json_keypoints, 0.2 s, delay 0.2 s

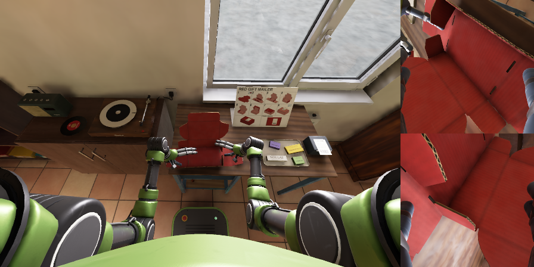R 520 -144 79, 33 78 -53, 20 49 85, 126, tips 0 -73 147, 12 74 147, -12 74 147. L 433 81 141, 17 -72 -67, -27 62 -74, 126, tips 0 75 146, 12 -74 147, -12 -74 147. Base. Head 0 58. Camera 96 2 946, 53 0 -85, 0 -100 0
{"right": {"points": [480.4, -237.5, 142.2, 505.5, -179.1, 16.9, 534.7, -107.9, 141.1], "thumb": [0.0, -72.5, 146.7], "index": [11.5, 73.7, 146.7], "middle": [-11.5, 73.8, 146.5]}, "left": {"points": [412.3, 167.3, 221.5, 413.3, 126.1, 87.2, 452.8, 35.5, 194.7], "thumb": [0.0, 74.9, 145.6], "index": [11.5, -74.0, 146.7], "middle": [-11.5, -74.0, 146.7]}, "base": [0.0, 0.0, 0.000], "head": [0.000, 1.011]}

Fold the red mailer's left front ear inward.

{"right": {"points": [478.1, -237.6, 126.7, 504.2, -175.2, 3.6, 531.6, -107.7, 130.2], "thumb": [0.0, -101.5, 128.7], "index": [11.5, 73.6, 146.8], "middle": [-11.5, 73.5, 146.9]}, "left": {"points": [349.2, 225.4, 154.3, 375.4, 138.3, 47.3, 392.7, 95.7, 186.0], "thumb": [0.0, 74.8, 145.7], "index": [11.5, -73.9, 147.1], "middle": [-11.5, -73.9, 147.1]}, "base": [-0.1, -0.1, 0.000]}
